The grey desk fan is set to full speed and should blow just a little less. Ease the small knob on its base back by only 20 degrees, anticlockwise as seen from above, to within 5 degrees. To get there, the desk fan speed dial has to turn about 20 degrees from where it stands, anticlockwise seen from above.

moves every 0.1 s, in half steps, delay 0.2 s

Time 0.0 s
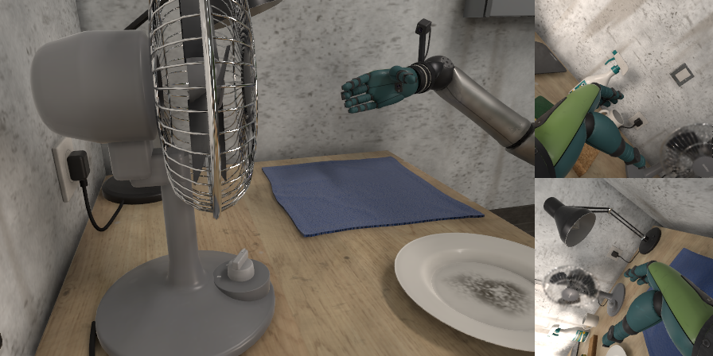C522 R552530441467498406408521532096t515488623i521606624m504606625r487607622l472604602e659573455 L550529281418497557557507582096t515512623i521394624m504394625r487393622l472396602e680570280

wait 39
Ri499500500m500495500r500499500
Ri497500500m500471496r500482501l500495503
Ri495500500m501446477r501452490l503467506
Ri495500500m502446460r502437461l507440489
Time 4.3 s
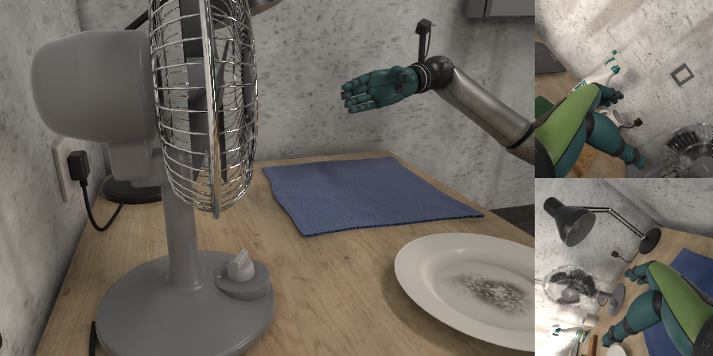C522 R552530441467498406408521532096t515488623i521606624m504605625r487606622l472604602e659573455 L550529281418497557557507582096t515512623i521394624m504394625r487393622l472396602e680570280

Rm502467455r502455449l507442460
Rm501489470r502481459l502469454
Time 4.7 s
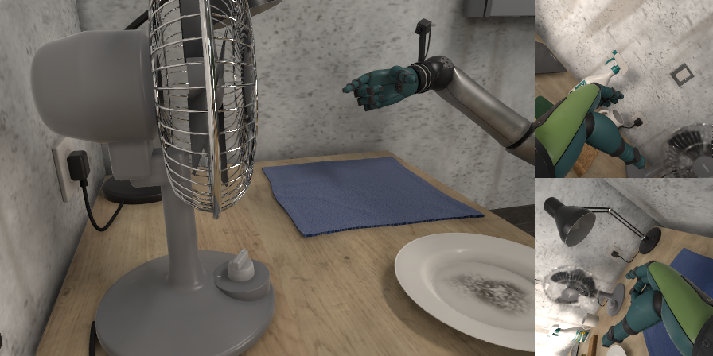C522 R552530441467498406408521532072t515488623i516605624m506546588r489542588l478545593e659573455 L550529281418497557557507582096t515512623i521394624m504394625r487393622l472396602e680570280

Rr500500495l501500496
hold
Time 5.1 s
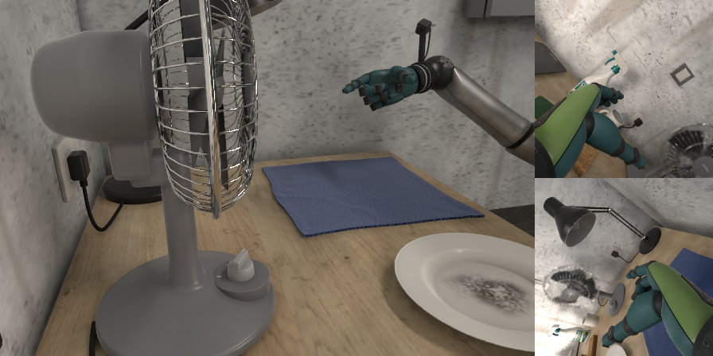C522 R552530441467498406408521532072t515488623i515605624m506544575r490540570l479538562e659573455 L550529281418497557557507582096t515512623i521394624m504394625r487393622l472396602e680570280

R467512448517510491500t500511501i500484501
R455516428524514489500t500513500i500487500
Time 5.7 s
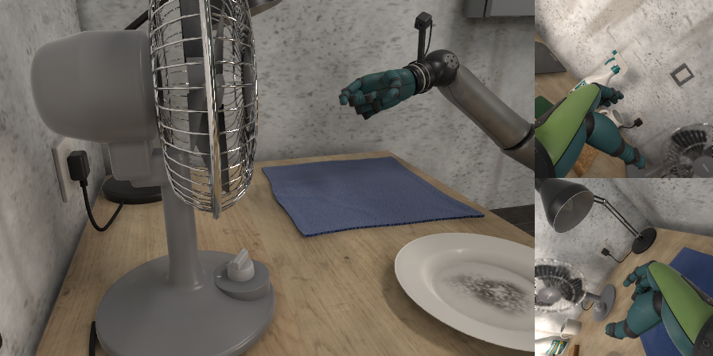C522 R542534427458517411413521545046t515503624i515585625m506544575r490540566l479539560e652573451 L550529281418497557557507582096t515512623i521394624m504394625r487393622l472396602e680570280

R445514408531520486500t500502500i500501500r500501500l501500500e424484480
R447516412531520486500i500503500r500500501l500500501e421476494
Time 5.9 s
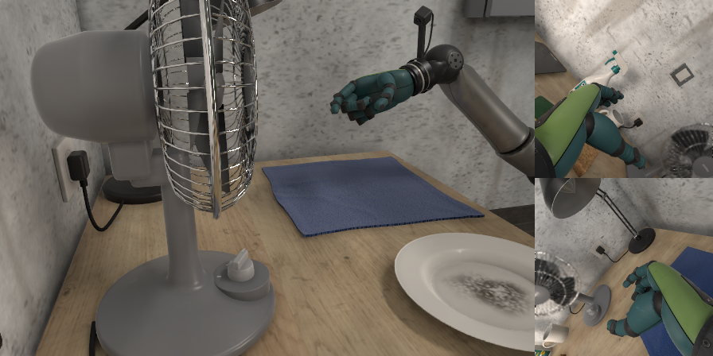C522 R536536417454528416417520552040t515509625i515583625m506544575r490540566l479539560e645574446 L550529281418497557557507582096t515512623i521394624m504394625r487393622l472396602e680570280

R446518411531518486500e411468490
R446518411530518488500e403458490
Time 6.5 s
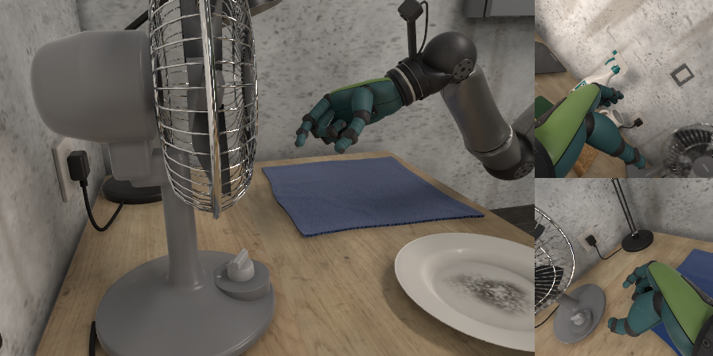C522 R518543389445560442432509573038t515510625i515583625m506544574r490540567l478539560e616564441 L550529281418497557557507582096t515512623i521394624m504394625r487393622l472396602e680570280

R445530421515508494500e446458429
R446534427507504498500e467472428
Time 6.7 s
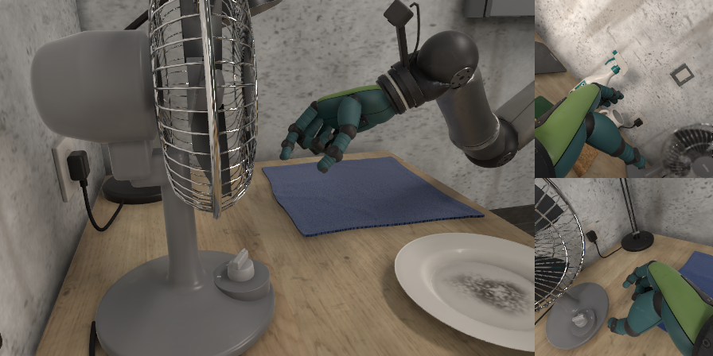C522 R512546379445569452437504578038t515510625i515583625m506544574r490540567l478539560e604555437 L550529281418497557557506582096t515512623i521394624m504394625r487393622l472396602e680570280

R455536441e481482444
R464534459e487486462
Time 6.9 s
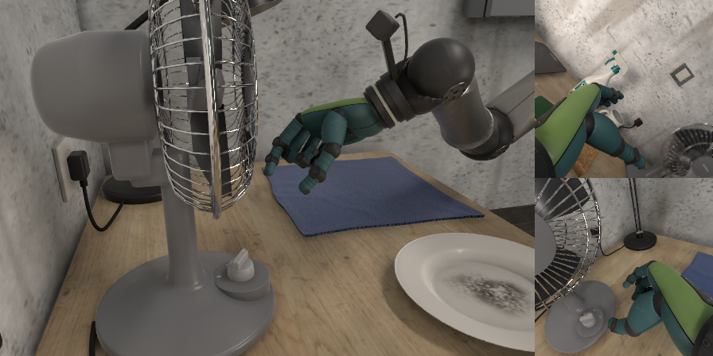C522 R506549371445573459440500580038t515510625i515583625m506544574r490540566l478539560e598551430 L550529281418497557557506582096t515512623i521394624m504394625r487393622l472396602e680570280

R476528473e489486481
R489514488
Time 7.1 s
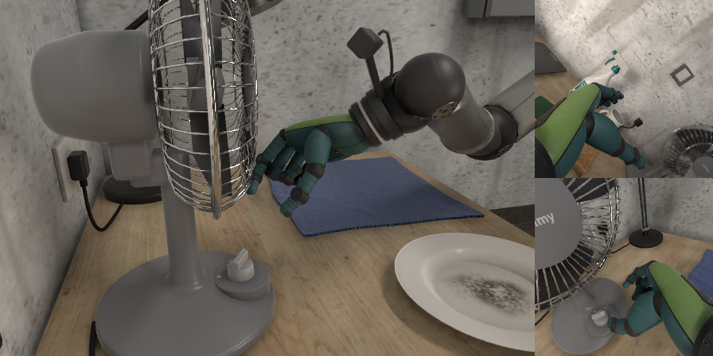C522 R501553364445573460441500581038t515510625i515583625m506544574r490540566l478539560e596548423 L550529281418497557557506582096t515512623i521394624m504394625r487393622l472396602e680570280

hold
hold
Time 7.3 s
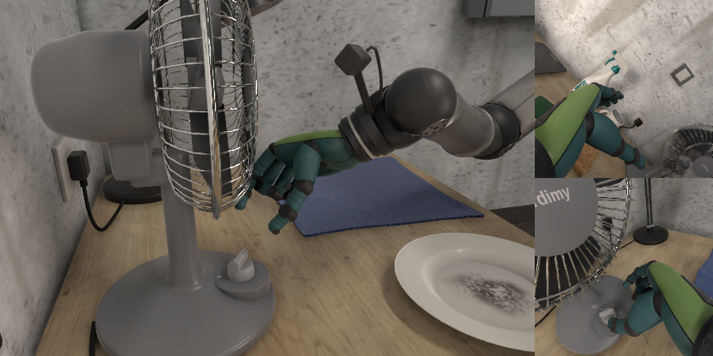C522 R498556361445573460441500581038t515510625i515583625m506544574r490540566l478539560e594547421 L550529281418497557557506582096t515512623i521394624m504394625r487393622l472396602e680570280

hold
hold
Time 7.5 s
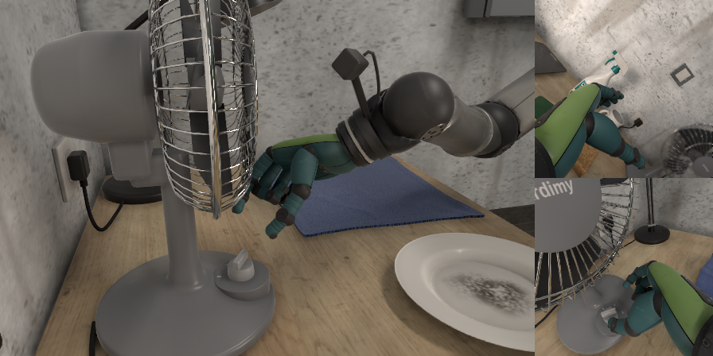C522 R498556361445573460441500580038t515510625i515583625m506544574r490540566l478539560e594546421 L550529281418497557557507582096t515512623i521394624m504394625r487393622l472396602e680570280

hold
hold
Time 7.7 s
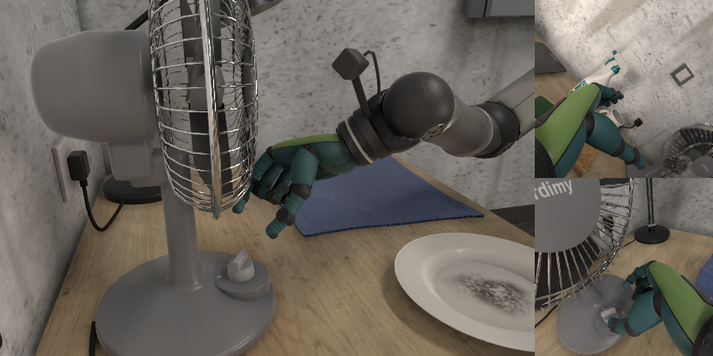C522 R498556361445573459441500580038t515510625i515583625m506544574r490540566l478539560e594547421 L550529281418497557557507582096t515512623i521394624m504394625r487393622l472396602e680570280

hold
hold
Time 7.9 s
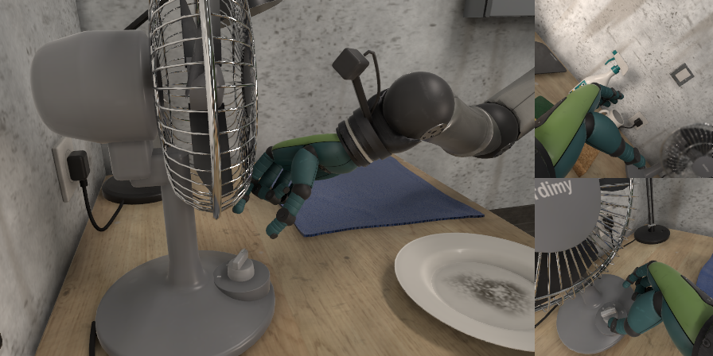C522 R498556361445573459441500580038t515510625i515583625m506544574r490540566l478539560e594547421 L550529281418497557557507582096t515512623i521394624m504394625r487393622l472396602e680570280

hold
hold
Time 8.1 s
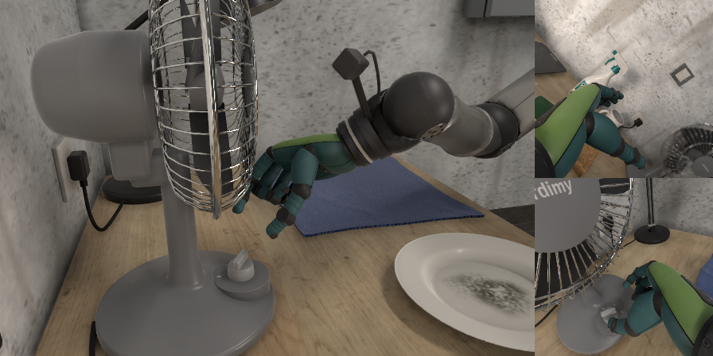C522 R498556361445573459441500580038t515510625i515583625m506544574r490540566l478539560e594547421 L550529281418497557557507582096t515512623i521394624m504394625r487393622l472396602e680570280

hold
hold
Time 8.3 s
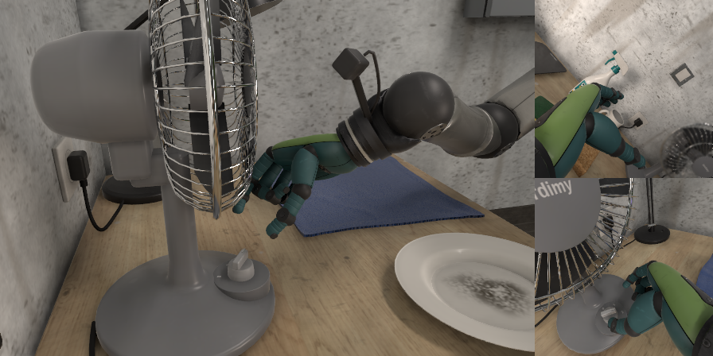C522 R498556361445573459441500580038t515510625i515583625m506544574r490540566l478539560e594547421 L550529281418497557557507582096t515512623i521394624m504394625r487393622l472396602e680570280

hold
hold
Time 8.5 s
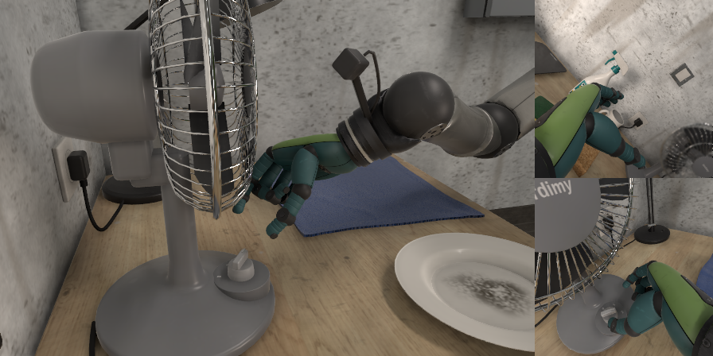C522 R498556361445573459441500580038t515510625i515583625m506544574r490540566l478539560e594547421 L550529281418497557557507582096t515512623i521394624m504394625r487393622l472396602e680570280

hold
hold
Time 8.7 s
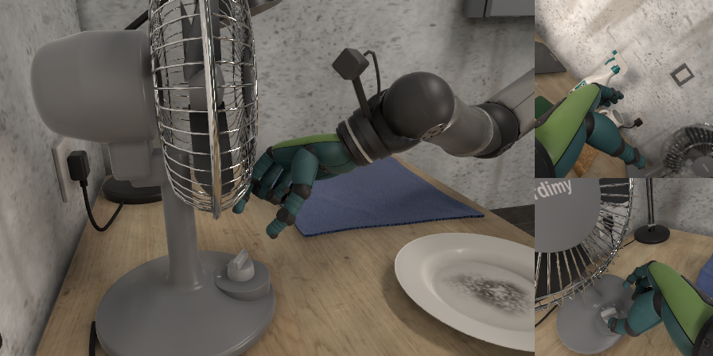C522 R498556361445573459441500580038t515510625i515583625m506544574r490540566l478539560e594547421 L550529281418497557557507582096t515512623i521394624m504394625r487393622l472396602e680570280

hold
hold
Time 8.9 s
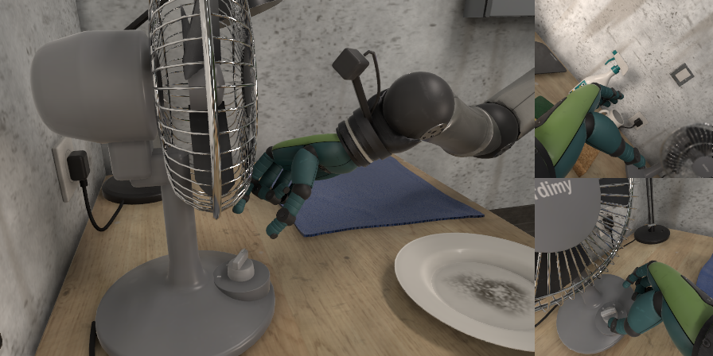C522 R498556361445573459441500580038t515510625i515583625m506544574r490540566l478539560e594547421 L550529281418497557557507582096t515512623i521394624m504394625r487393622l472396602e680570280

hold
hold
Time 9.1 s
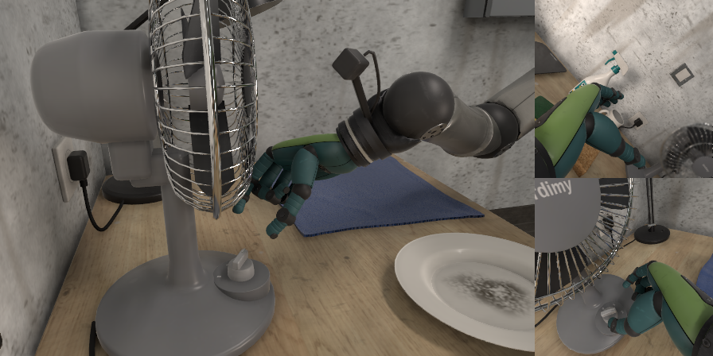C522 R498556361445573459441500580038t515510625i515583625m506544574r490540566l478539560e594547421 L550529281418497557557507582096t515512623i521394624m504394625r487393622l472396602e680570280

hold
hold
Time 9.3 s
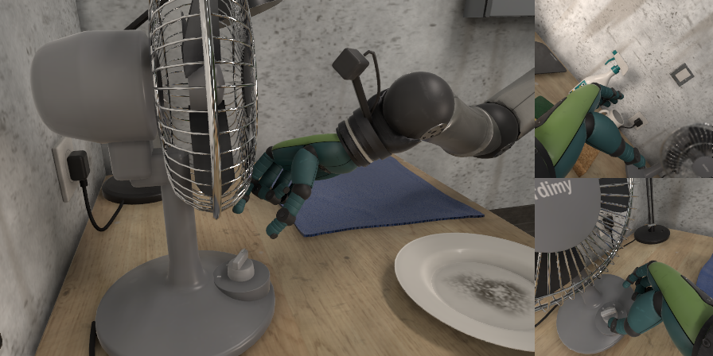C522 R498556361445573459441500580038t515510625i515583625m506544574r490540566l478539560e594547421 L550529281418497557557507582096t515512623i521394624m504394625r487393622l472396602e680570280

hold
hold
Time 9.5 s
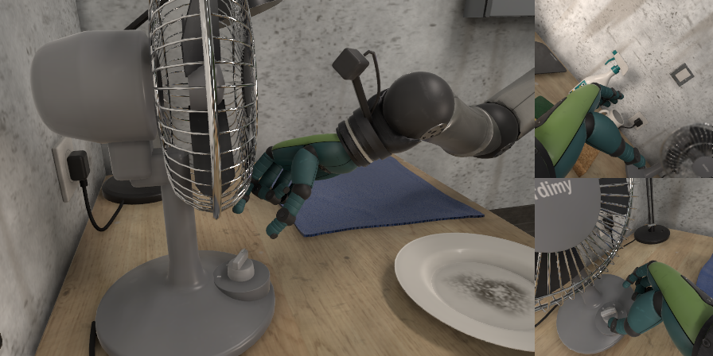C522 R498556361445573459441500580038t515510625i515583625m506544574r490540566l478539560e594547421 L550529281418497557557507582096t515512623i521394624m504394625r487393622l472396602e680570280

R500508490t500502500i500497500e493492502
R502518478t500504500i500495500e488484503
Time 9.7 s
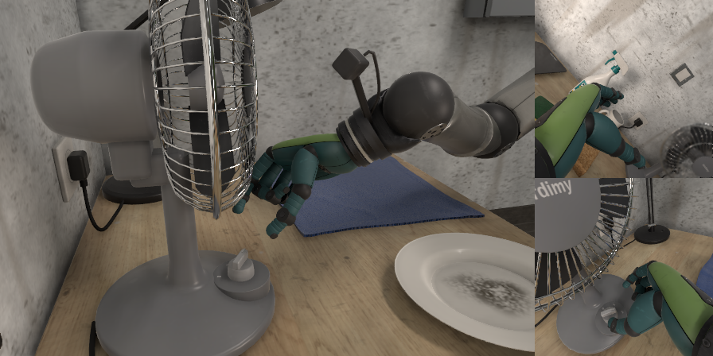C522 R498556361445573459441500580038t515510625i515583625m506544574r490540566l478539560e594547421 L550529281418497557557507582096t515512623i521394624m504394625r487393622l472396602e680570280

R500526474i500495500e486480499
R496526476501500498500t500504500i500495500e485480496
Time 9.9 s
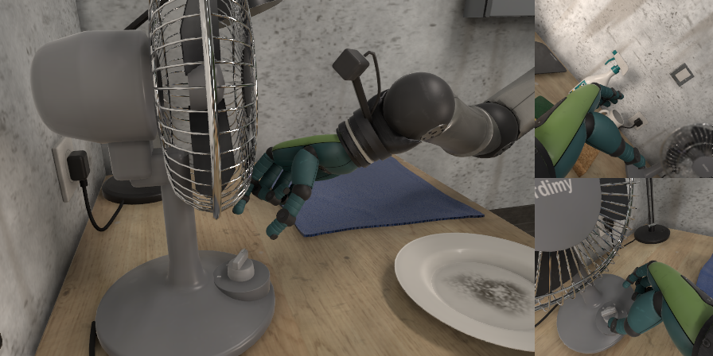C522 R498557360445573459441500580038t515511625i515583625m506544574r490540566l478539560e594546421 L550529281418497557557507582096t515512623i521394624m504394625r487393622l472396602e680570280

R493524479t500504500i500495500e488482493
R491520485i500495500e491486493
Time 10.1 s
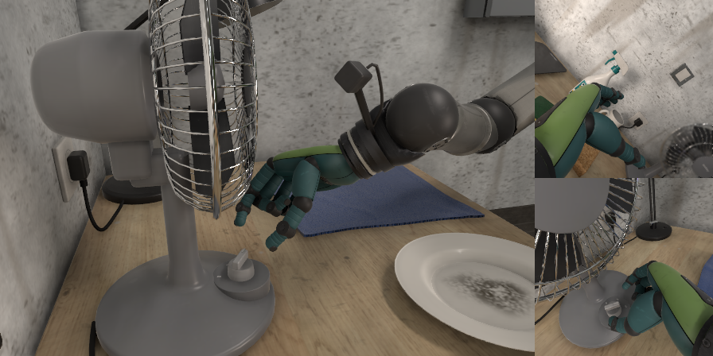C522 R498560357445573460441500580033t515513625i515579625m506544574r490540566l478539560e592544421 L550529281418497557557507582096t515512623i521394624m504394625r487393622l472396602e680570280

R492514491t500504500i500495500e492488497
R494508495t500504500i500495500e493488499
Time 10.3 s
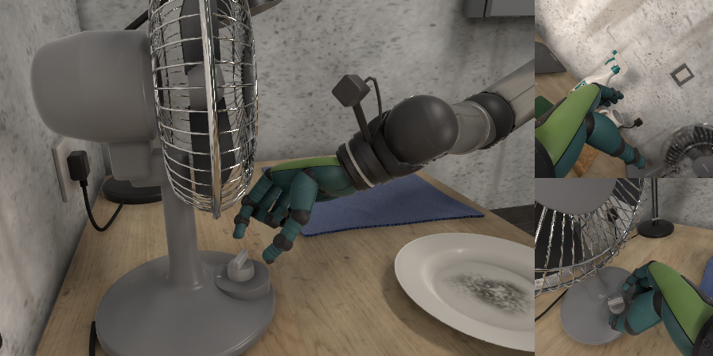C522 R497562355445573460441500580030t515515625i515576625m506544574r490540566l478539560e591542420 L550529281418497557557507582096t515512623i521394624m504394625r487393622l472396602e680570280

Rt500504500i500495500
R500502500t500505500i500495500
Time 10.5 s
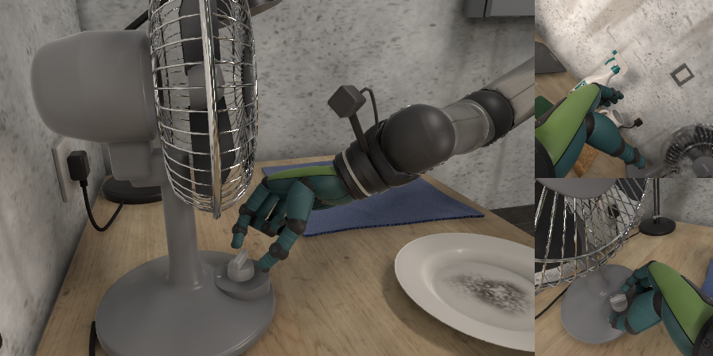C522 R496564354445573460441500580026t515517625i515574625m506544574r490540566l478539560e590541420 L550529281418497557557507582096t515512623i521394624m504394625r487393622l472396602e680570280

Rt500505500i500495500
Rt499505500i499500500
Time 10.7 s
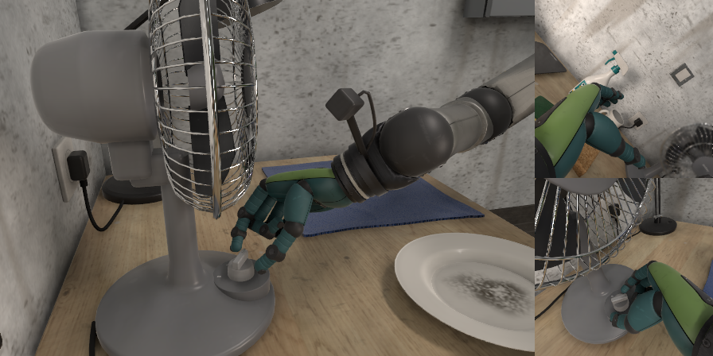C522 R496564354445573460441500580023t515520625i515571626m506544574r490540566l478539560e589540420 L550529281418497557557507582096t515512623i521394624m504394625r487393622l472396602e680570280

Rt499505500
Rt500505500
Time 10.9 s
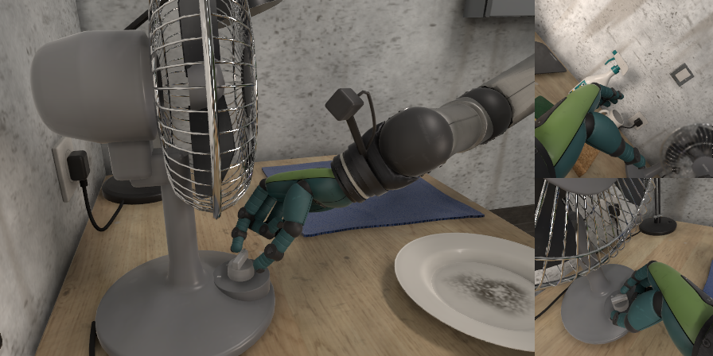C522 R496564354445574460441500580019t516523625i516570626m506544574r490540566l478539560e589540420 L550529281418497557557507582096t515512623i521394624m504394625r487393622l472396602e680570280

Rt500505500
Rt500505500
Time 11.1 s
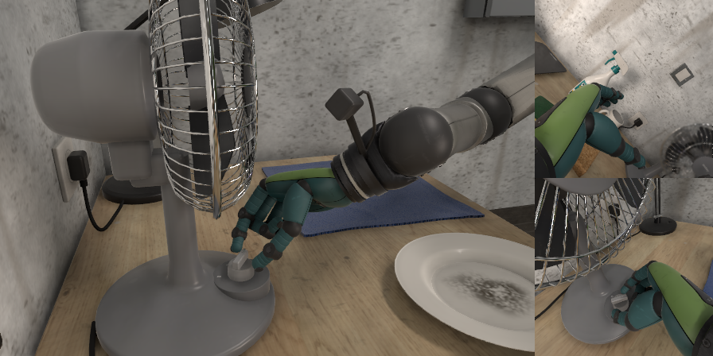C522 R496564354445574460441500580017t515525625i515571626m506544574r490540566l478539560e589540420 L550529281418497557557507582096t515512623i521394624m504394625r487393622l472396602e680570280

Rt500505500
R500500500500498500500t500505500
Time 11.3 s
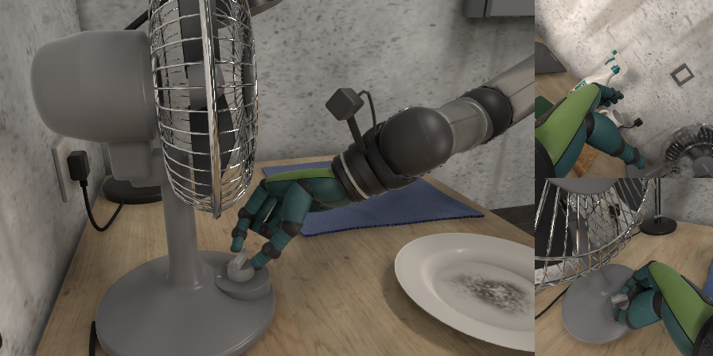C522 R496564354445574460441500580014t515528625i515571626m506544574r490540566l478539560e589540420 L550529281418497557557507582096t515512623i521394624m504394625r487393622l472396602e680570280

R499500502500492500500t500505500
R499500502500482500500t500505500
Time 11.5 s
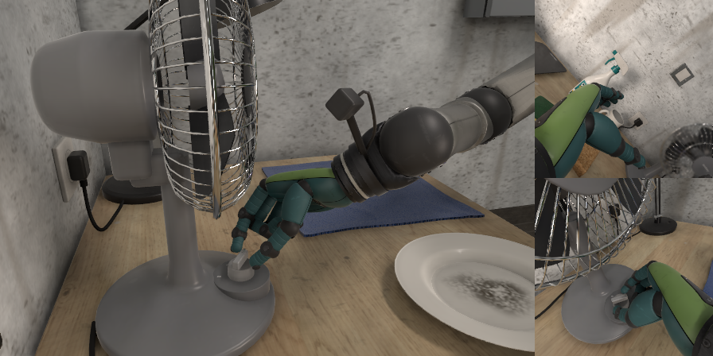C522 R496564354445574460441500580011t515531625i515571626m506544574r490540566l478539560e589540420 L550529281418497557557507582096t515512623i521394624m504394625r487393622l472396602e680570280

R498500503500474500500t500505500
R498500503500470500500t500505500
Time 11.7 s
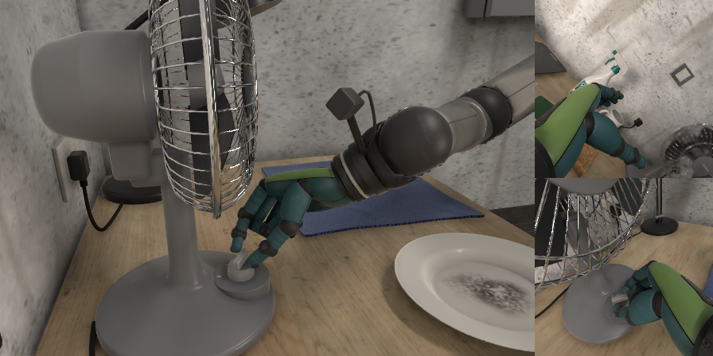C522 R496564354446574458439500579008t515534625i515571626m506544574r490540566l478539560e589540421 L550529281418497557557507582096t515512623i521394624m504394625r487393622l472396602e680570280

R498500503500470500500t500505500
R498500503498472499500t500502499i500498499
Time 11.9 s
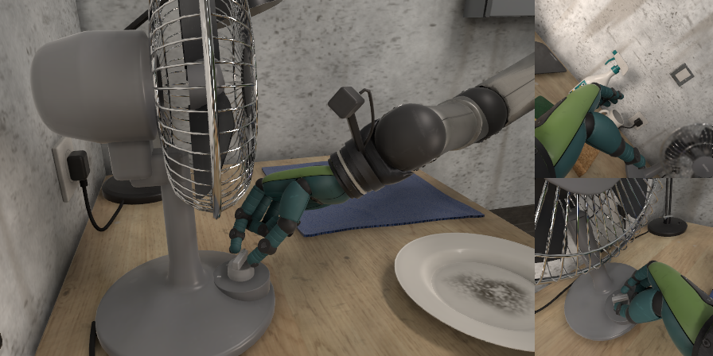C522 R496564354451574454431500573005t515537625i515571626m506544574r490540566l478539560e590540424 L550529281418497557557507582096t515512623i521394624m504394625r487393622l472396602e680570280

R498498503500478500500t500506497i501490498l500500499e498490532
R498498503499484502500t500502500i500497500
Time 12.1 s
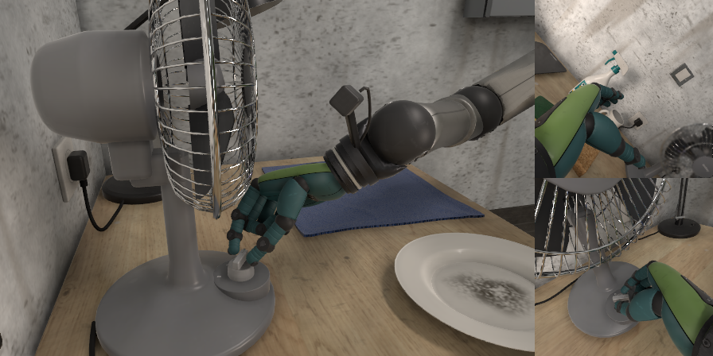C522 R496565354456574448424500564002t515540625i515571626m506544574r490540566l478539560e590540428 L550529281418497557557507582096t515512623i521394624m504394625r487393622l472396602e680570280

Ri500502500
Rt501504499i501495499m500500499r500500499
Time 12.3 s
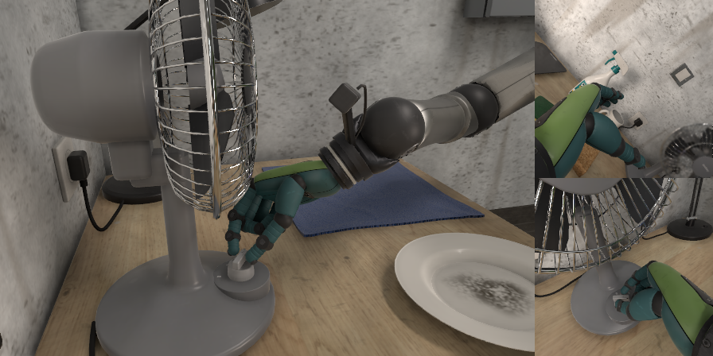C522 R495564354461574445418500558000t515542624i515568625m506544574r490540566l478539560e590539432 L550529281418497557557507582096t515512623i521394624m504394625r487393622l472396602e680570280

Rt502515493i502484495m500500497r500500497l501500497
Rt502521490i503478493
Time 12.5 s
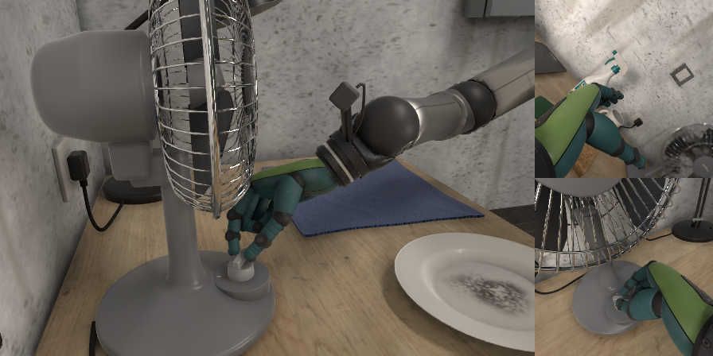C522 R495564354463573443416500555000t515543624i515567625m506544574r490540566l478539559e590539433 L550529281418497557557507582096t515512623i521394624m504394625r487393622l472396602e680570280

Rt501514493i502483494m500500497r500500497l501501497
Rt501512494i502485495m500500497r500500497l501501498
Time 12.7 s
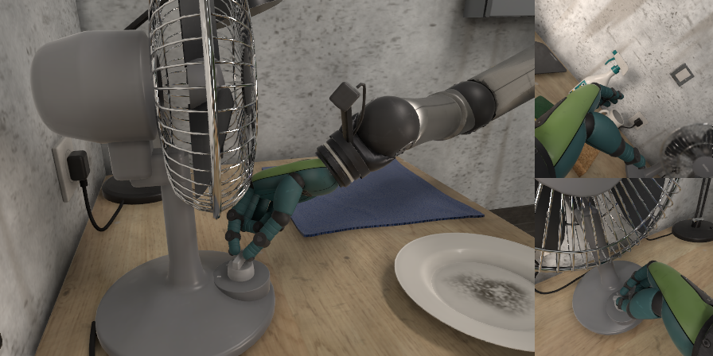C522 R495564354463573443416500555000t516548622i516564624m506544573r490540565l478539559e590539433 L550529281418497557557507582096t515512623i521394624m504394625r487393622l472396602e680570280

Rm500500497r500500497l501501498
Rt499492503i499503501m500500504r500500504l500499504
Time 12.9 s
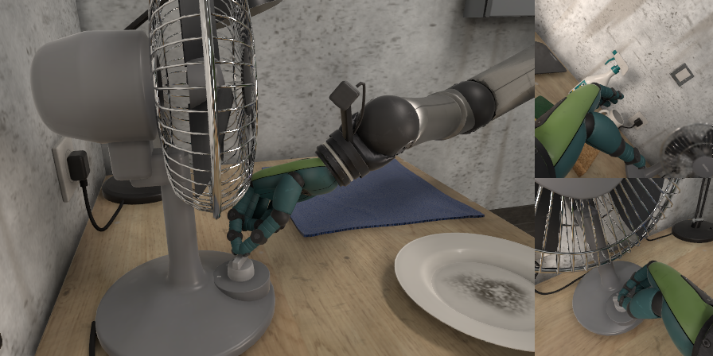C522 R495564354463573443416500555000t516552621i516561624m506544571r490540563l479539556e590539433 L550529281418497557557507582096t515512623i521394624m504394625r487393622l472396602e680570280

Rt500501500i500495499m500500503r500501503l500499503
Rt501509496i502487496m501500500r500501500l499500500
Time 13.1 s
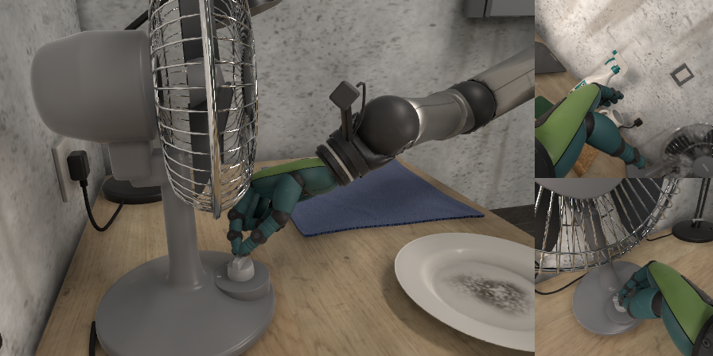C522 R495564354462573443416500555000t516552621i516561624m506544569r490540561l479540555e590539433 L550529281418497557557507582096t515512623i521394624m504394625r487393622l472396602e680570280

Rt502515493i503483494m500500497r500500497l500500497
Rt501511494i502486495m500500497r500500497l501501497
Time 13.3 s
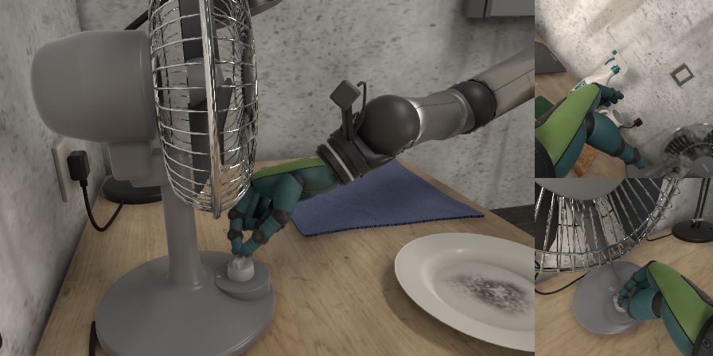C522 R495564354462573443416500555000t516548622i516562624m506543572r490540564l479539558e590539433 L550529281418497557557507582096t515512623i521394624m504394625r487393622l472396602e680570280

Rt500502499i500495498m500500497r500500497l501501498
Rt499491503i498507502m500500505r500500504l500500504
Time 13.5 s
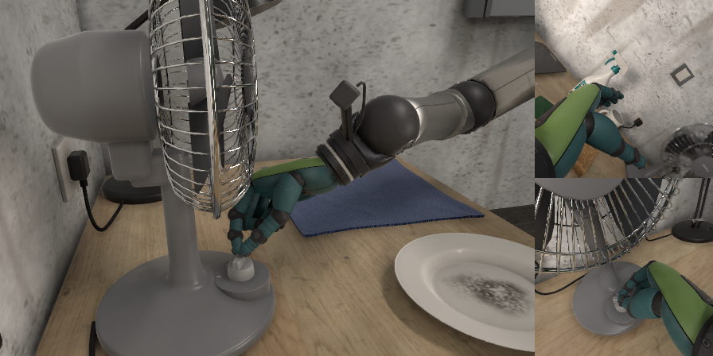C522 R495564354462573443416500555000t516551621i517561624m507544570r490540562l478540556e590539433 L550529281418497557557507582096t515512623i521394624m504394625r487393622l472396602e680570280

Rt499493502i499503501
Rt499495501i499502501m500500503r499500503l500499502
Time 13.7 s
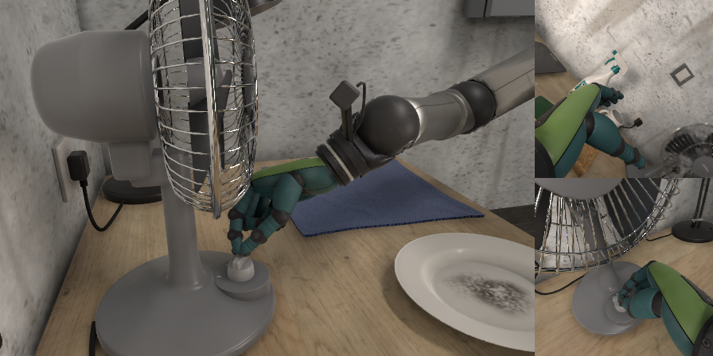C522 R495564354462573443416500555000t516551621i517561624m506544568r490540561l479540555e590539433 L550529281418497557557507582096t515512623i521394624m504394625r487393622l472396602e680570280

Rt501506497i501494498m500500498r499501499l500500499
Rt502515493i502486495r500500497l501500497
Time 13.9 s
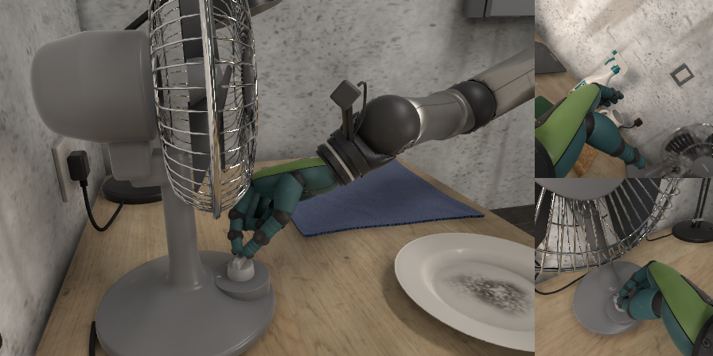C522 R496564354462573443416500555000t515546623i516562625m506543572r491540564l479539558e590539433 L550529281418497557557507582096t515512623i521394624m504394625r487393622l472396602e680570280

Rt502518492i502483493m500500497r500500497
Rt501511495i501487495m500500497r500500497l501501498
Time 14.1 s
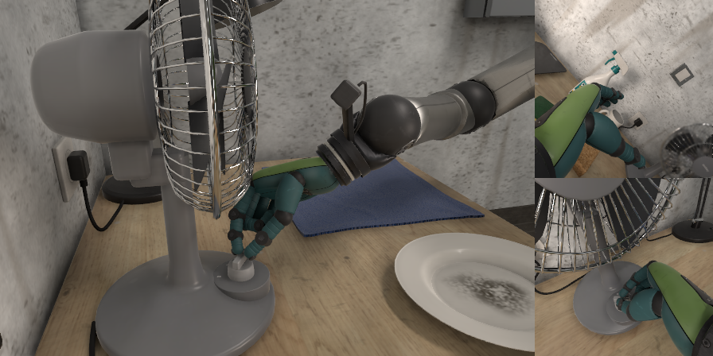C522 R495564354462573443416500555000t515545622i516562624m506543572r490540564l479539558e590539433 L550529281418497557557507582096t515512623i521394624m504394625r487393622l472396602e680570280

Rt500501500i500495499m500500497r500500497l500501498
Rt500493502i500503501m500500497l500500498
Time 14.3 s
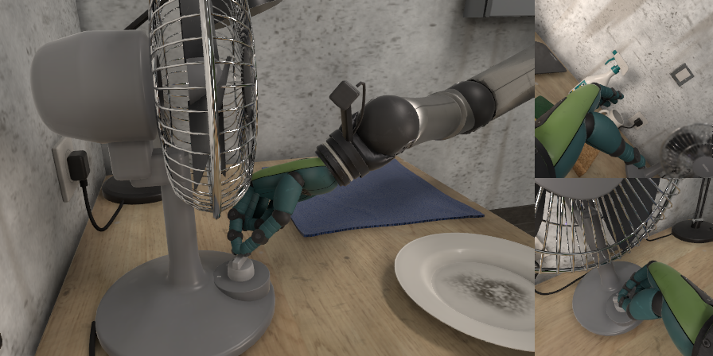C522 R495564354462573443416500555000t516551620i516561624m507543570r490540562l479539556e590539433 L550529281418497557557507582096t515512623i521394624m504394625r487393622l472396602e680570280

Rt500493502m500500497r500501497l500500498
Rm500501498r500501499l500501499
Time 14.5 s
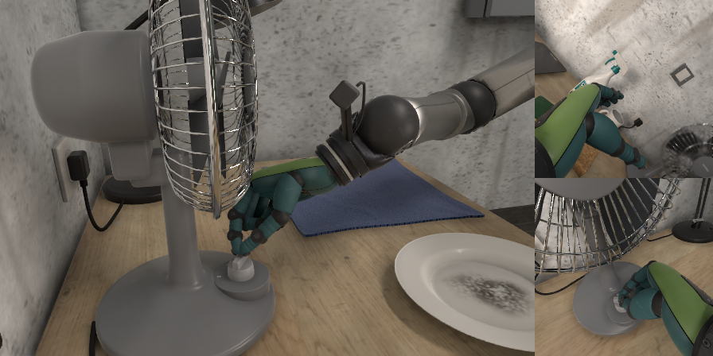C522 R495564354462573443416500555000t515551620i516561624m507543568r490540560l479540555e589539433 L550529281418497557557507582096t515512623i521394624m504394625r487393622l472396602e680570280

Rt501505499i501496499m500501500r500501500l500501500
Rt502514494i502487496
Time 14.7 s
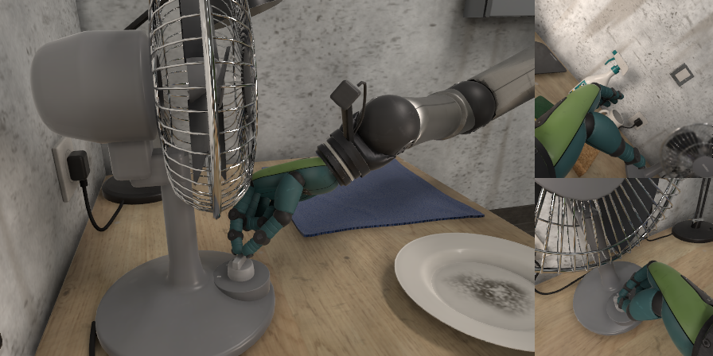C522 R495564354462573443416500555000t515546622i516562624m507543566r490540559l479540554e590539433 L550529281418497557557507582096t515512623i521394624m504394625r487393622l472396602e680570280

Rt502518492i502484494m500500499r500501499l500500499
Rt501511495i501487495m500500497r500501498l500501498
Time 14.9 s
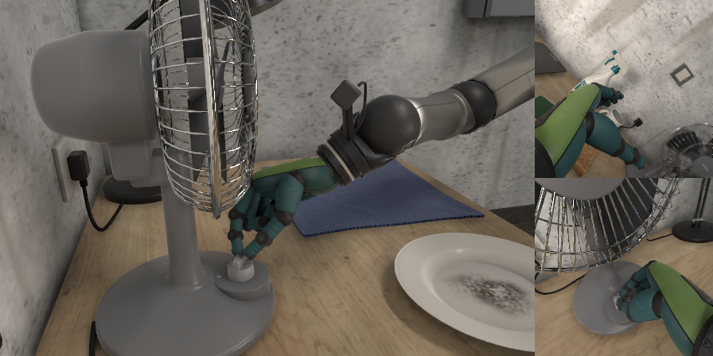C522 R495564354462573443416500555000t515545622i516562624m507544565r490541559l478541553e590539433 L550529281418497557557507582096t515512623i521394624m504394625r487393622l472396602e680570280

Rt500501500i500496499r500501497
Rt500493502i499504501m500500497l500501498
